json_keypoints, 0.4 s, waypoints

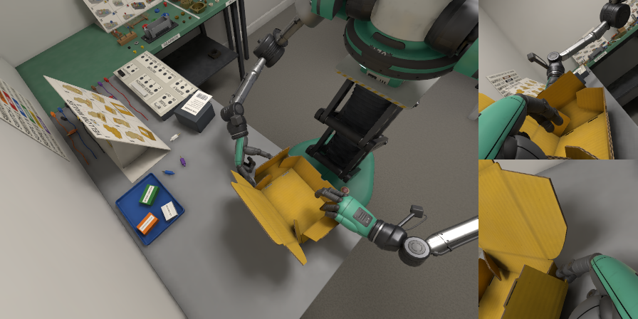R 516 -58 861, -29 84 -45, 91 10 -39, 93, tips 15 -6 124, 24 102 125, 7 103 125, -10 40 66, -21 39 59. L 459 158 873, 7 -59 -80, -5 80 -60, 70, tips 17 -3 124, 23 -88 126, 6 -87 125, -10 -42 60, -21 -41 54. Base. Camera 740 195 1559, -25 -43 -87, -74 66 -12
{"right": {"points": [551.0, -159.3, 915.5, 464.3, -64.0, 883.4, 568.0, -52.2, 839.1], "thumb": [15.4, -6.1, 123.8], "index": [24.0, 102.1, 125.4], "middle": [6.7, 102.6, 124.8], "ring": [-10.0, 39.8, 65.8], "little": [-21.0, 38.7, 59.1]}, "left": {"points": [450.8, 228.8, 969.7, 456.7, 193.6, 846.7, 461.5, 121.8, 900.2], "thumb": [17.1, -3.2, 123.9], "index": [23.3, -88.4, 125.7], "middle": [6.3, -87.4, 125.3], "ring": [-10.0, -41.6, 59.9], "little": [-21.5, -41.3, 53.9]}, "base": [0.0, 0.0, 0.000]}

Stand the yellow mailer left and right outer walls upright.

{"right": {"points": [553.4, -136.1, 914.0, 467.9, -44.5, 880.6, 556.5, -28.6, 841.6], "thumb": [15.9, -4.9, 124.0], "index": [25.5, 89.3, 127.5], "middle": [6.1, 102.2, 124.9], "ring": [-10.0, 40.0, 65.2], "little": [-21.4, 38.0, 58.4]}, "left": {"points": [442.5, 239.0, 962.2, 448.6, 195.5, 844.4, 455.0, 136.6, 890.4], "thumb": [15.6, -10.6, 125.3], "index": [23.3, -88.6, 125.7], "ring": [-10.5, -41.1, 59.6], "little": [-21.5, -40.6, 54.1]}, "base": [2.7, 3.5, -0.036]}
